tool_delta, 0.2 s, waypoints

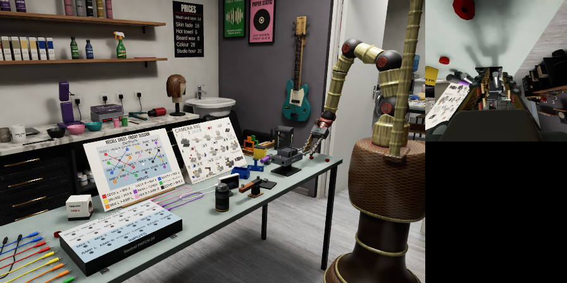R 551 549 1726, -55 64 -53, 69 0 -72, 31. Base. Camera 629, 0 27 96, 100 1 0

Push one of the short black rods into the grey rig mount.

R500500496 B500500500
